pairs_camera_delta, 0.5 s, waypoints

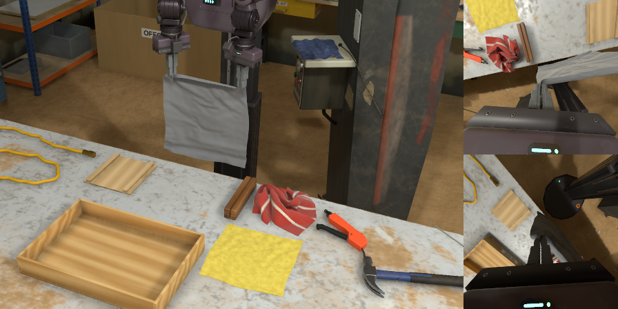R -193 -269 1848, -4 85 52, 84 -25 48, 2. L 31 -222 1789, -4 85 53, -78 -36 52, 2. Base. Camera 1114, 3 -85 -53

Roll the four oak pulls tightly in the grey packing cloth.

R: position x=-4 y=+0 z=+1 rotation rx=+0.1 ry=+0.0 rz=-0.1 grip=+1 | L: position x=-3 y=+0 z=+0 rotation rx=-0.3 ry=+0.4 rz=-0.3 grip=+2 | base forward=-4 left=+22 turn_left=-3.3
